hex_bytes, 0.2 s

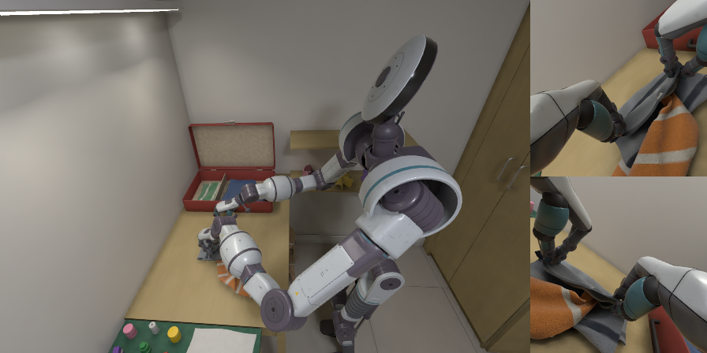R -304 981 1017, -32 95 0, -95 -32 -3, 0, tips 21 45 154, 30 64 155, 6 62 154. L -328 990 838, -3 100 1, 94 3 -34, 0, tips 18 -50 153, 30 -57 153, 5 -66 155. Base. Camera 1056, -3 56 83, 100 6 0

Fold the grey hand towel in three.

7BC89681C98F80A83AFFF8008008008008008008008008007F47D17E67AF7FF800FFF800800800800800800800800800800800800
